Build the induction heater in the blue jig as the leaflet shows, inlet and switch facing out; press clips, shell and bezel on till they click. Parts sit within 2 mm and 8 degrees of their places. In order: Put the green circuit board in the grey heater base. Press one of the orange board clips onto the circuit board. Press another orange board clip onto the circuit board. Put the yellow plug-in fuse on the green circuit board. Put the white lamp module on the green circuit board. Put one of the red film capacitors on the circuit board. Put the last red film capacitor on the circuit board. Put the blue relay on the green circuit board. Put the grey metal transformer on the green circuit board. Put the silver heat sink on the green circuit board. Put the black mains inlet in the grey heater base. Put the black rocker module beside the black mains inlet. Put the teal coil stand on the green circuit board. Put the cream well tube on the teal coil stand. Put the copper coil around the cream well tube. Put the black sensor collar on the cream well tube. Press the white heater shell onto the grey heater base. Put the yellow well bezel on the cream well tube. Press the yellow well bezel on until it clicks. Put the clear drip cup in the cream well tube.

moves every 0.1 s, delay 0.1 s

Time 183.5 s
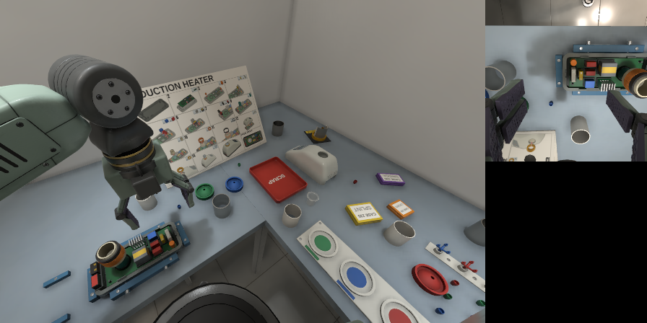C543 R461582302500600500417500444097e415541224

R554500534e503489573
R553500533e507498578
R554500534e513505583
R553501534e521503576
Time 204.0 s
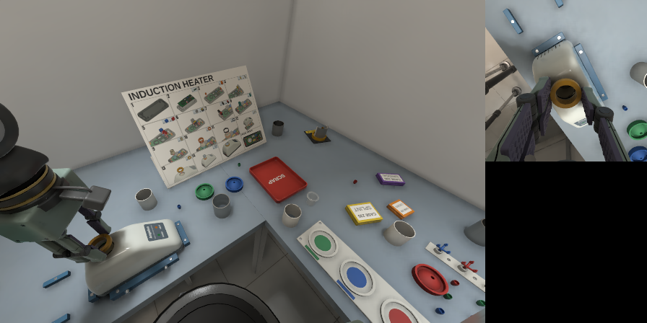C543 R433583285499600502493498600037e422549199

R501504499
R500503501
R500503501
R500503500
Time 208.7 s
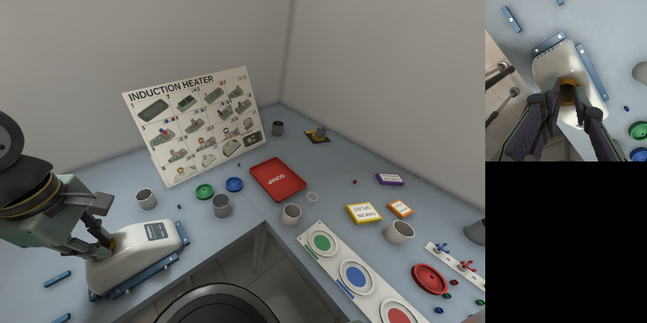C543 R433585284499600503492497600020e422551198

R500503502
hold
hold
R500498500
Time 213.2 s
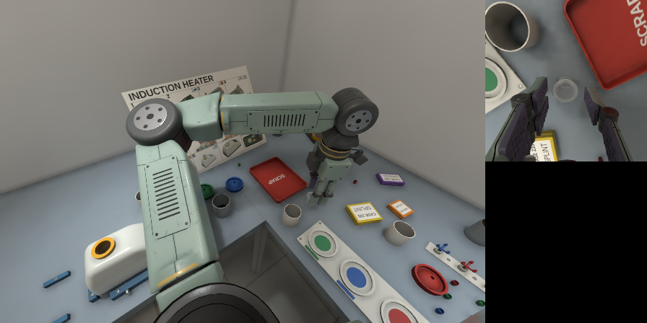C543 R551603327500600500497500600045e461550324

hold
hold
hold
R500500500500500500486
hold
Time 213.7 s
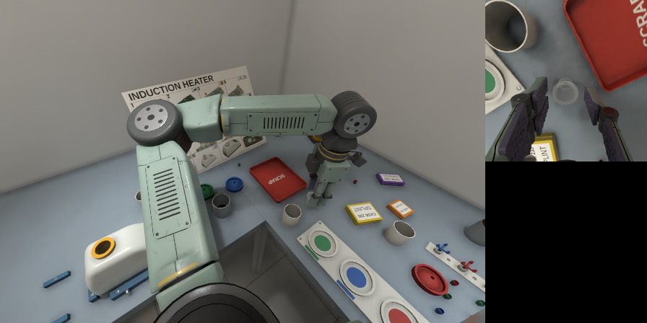C543 R551604327500600500497500600045e461550324

hold
hold
hold
hold
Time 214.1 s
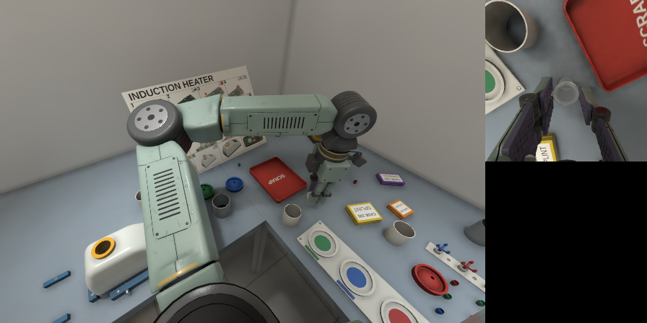C543 R551604327500600500497500600033e461550324

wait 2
R500489500
R499476499
R493460498
R486450496
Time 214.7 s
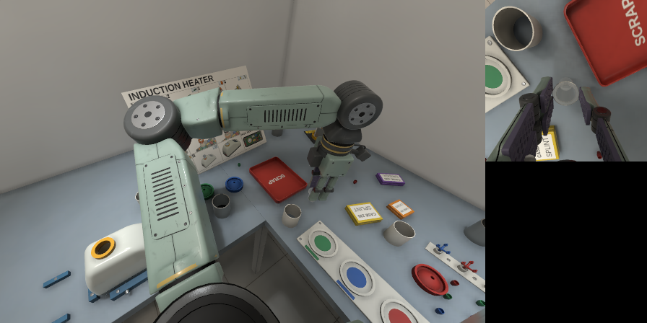C543 R550597327500600500497500600033e461548323

R472451492
R459460488
R449472485
R444481484500499500500
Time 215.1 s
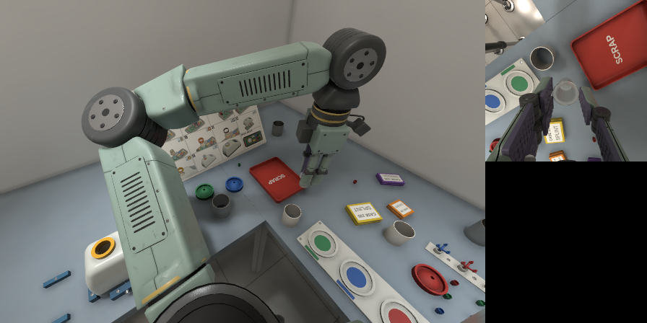C543 R533576322501600501497499600033e447541312

R442490483e452510465
R439496481499499501500e450506454
R439499481e452500442
R441500480499499501500e456498433
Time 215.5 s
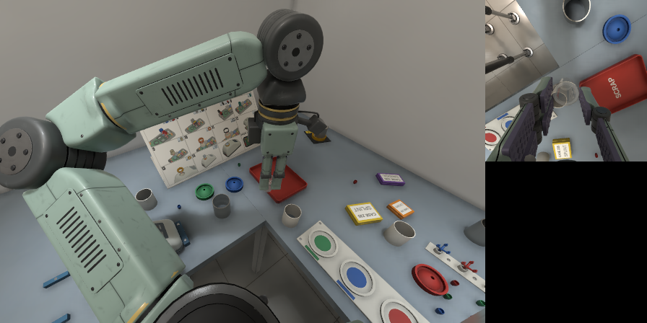C543 R511574316501600501496499600033e431544299

R440501479e462500427
R440501479499499501500e469503425
R441501479e478501419
R442501479499499501500e486501417
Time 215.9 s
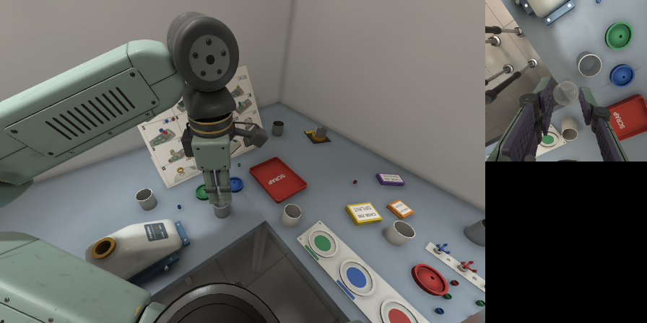C543 R485574307501600501495499600033e414545268

R442500477e496499415
R441500476500499500500e507497414
R441501476e513499421
R444501476e520497432
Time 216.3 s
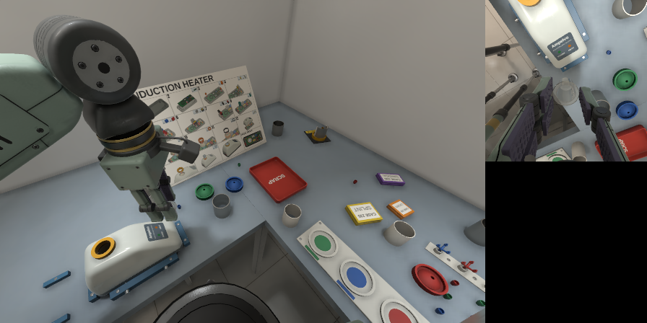C543 R460573297501600501494499600033e411545231

R448502477499499501500e522497443
R454502479e522496455
R465503484e515499470
R474504488e507505482
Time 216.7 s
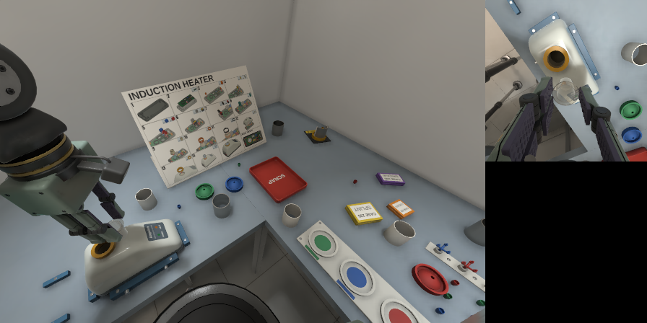C543 R439574288501600500493500600033e419544207

R485504493e504503490
R492503497e506496493
hold
hold
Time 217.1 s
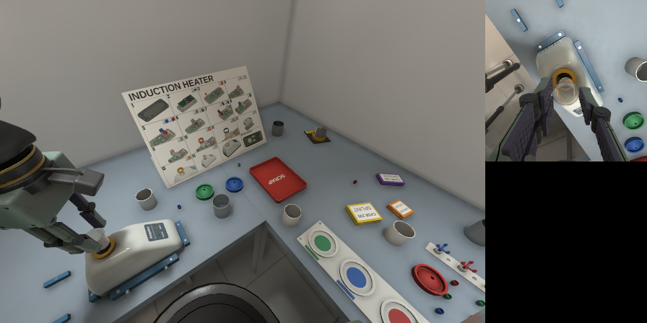C543 R433576285500600500493500600033e422545201

R500500500
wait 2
R499502498
R498503497
R498503498
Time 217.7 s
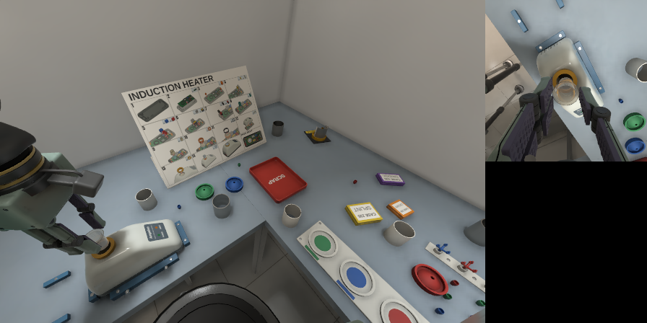C543 R433576285500600500493500600033e423545200

R499503500
R500504500
R500505500
R500507500
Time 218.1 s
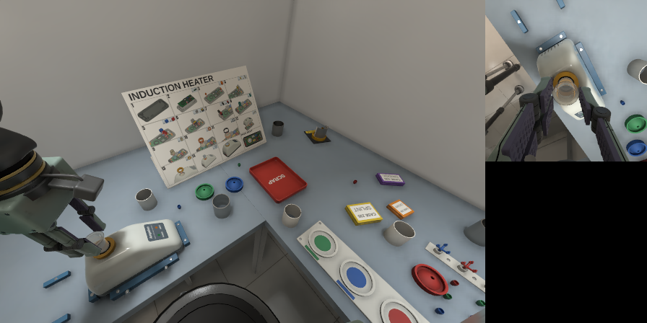C543 R433578284500600500493500600033e422546200

R500508500
R500509500
R500509500
R500508500
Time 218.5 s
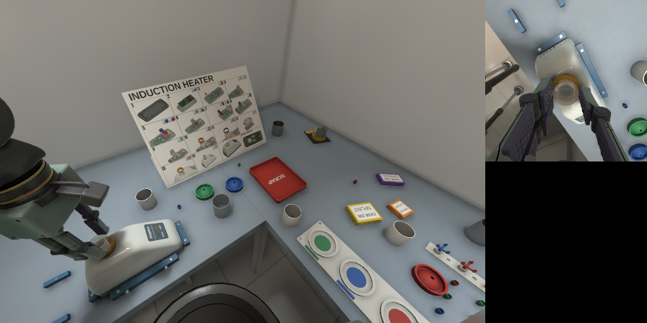C543 R433581284500600500493500600033e422548199

R500508500
R500507500
R500505500
R500503500
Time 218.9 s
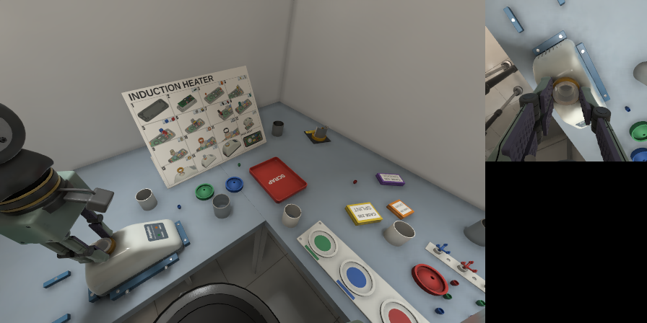C543 R433584284500600500493500600033e422550199

hold
hold
R500501500500500500507
hold
hold
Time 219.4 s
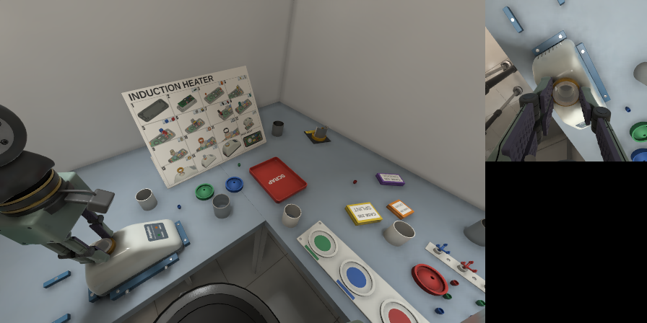C543 R433585285500600500493500600036e421550199

hold
hold
hold
R500490500500500500535
R500480500
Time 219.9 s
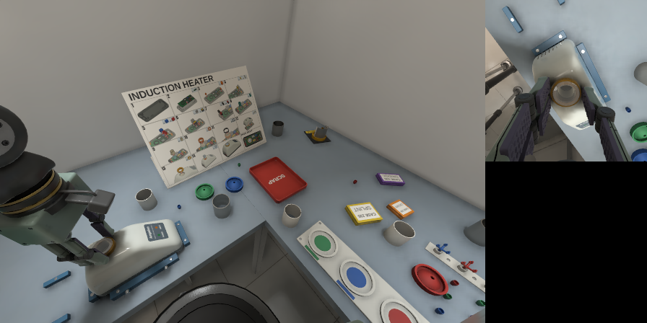C543 R433585284500600500493500600040e421550199

R501469500e505482504
R500461500e507478506
R500462500e502485509
R500469500e498492511
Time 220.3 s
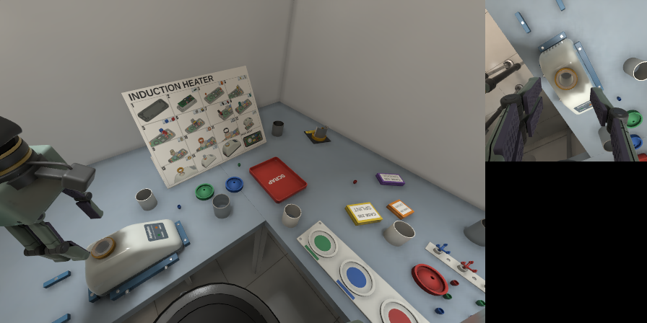C543 R433570284500600500493500600064e423543201

R500482500e498496507
R500494500
hold
hold
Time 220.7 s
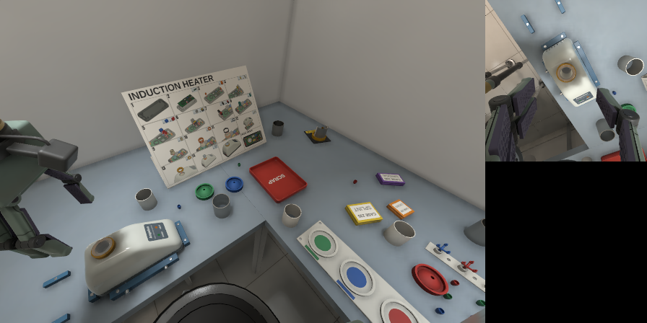C543 R433563284500600500493500600075e423541203

hold
hold
hold
hold
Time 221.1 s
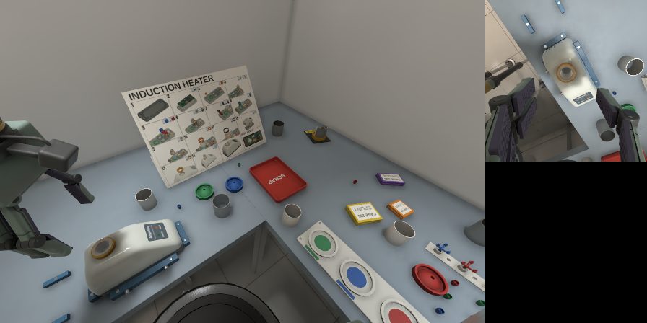C543 R433563284500600500493500600075e423541203

hold
hold
hold
hold
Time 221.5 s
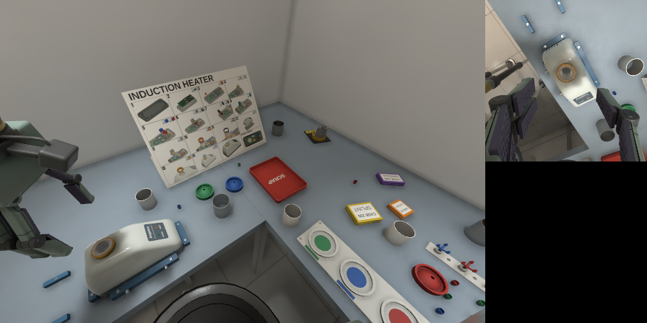C543 R433563284500600500493500600075e423541203

done
